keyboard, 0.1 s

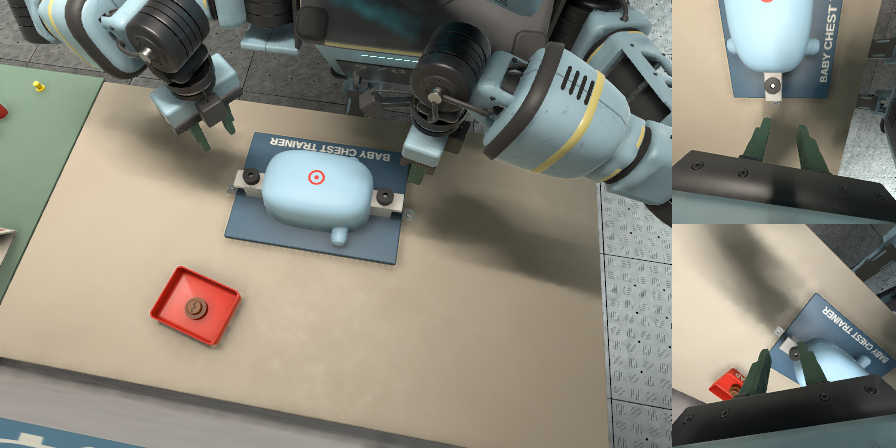R -201 593 400, -1 100 -1, 77 1 64, 37. L 119 594 341, 0 100 -1, 39 0 92, 36. Base. Camera 741, -2 92 38, 100 2 0

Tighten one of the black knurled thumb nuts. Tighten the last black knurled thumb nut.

esc
